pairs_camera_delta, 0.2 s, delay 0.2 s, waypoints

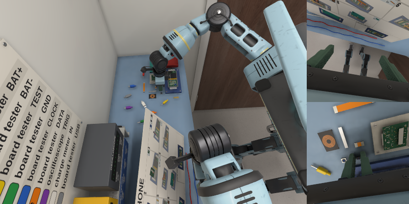R 42 -84 989, 8 54 84, -1 -84 55, 14. L 138 201 549, 9 54 83, -5 -83 55, 110. Base. Camera 796, -9 -54 -83

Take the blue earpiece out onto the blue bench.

R: position x=+5 y=-17 z=-24 rotation rx=-0.9 ry=-5.5 rz=-8.4 | base forward=+0 left=+0 turn_left=+0.0
